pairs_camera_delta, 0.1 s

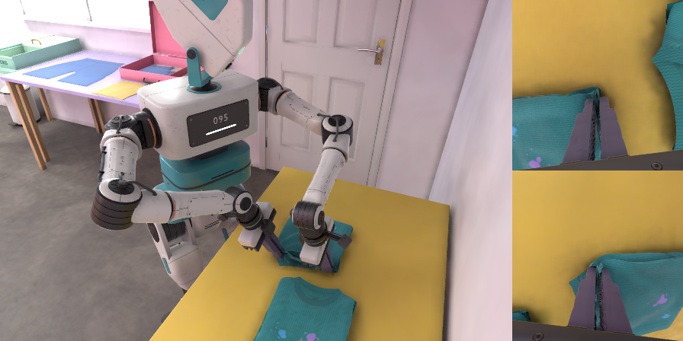R 67 241 1086, 44 65 62, 40 -76 51, 6. L 203 271 1041, 32 64 70, -40 76 -51, 7. Base. Camera 811, -1 -84 -54

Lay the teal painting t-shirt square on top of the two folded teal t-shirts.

R: grip=+5 | L: rotation rx=-0.1 ry=-0.1 rz=+0.1 grip=-1 | base forward=+0 left=+0 turn_left=+0.0
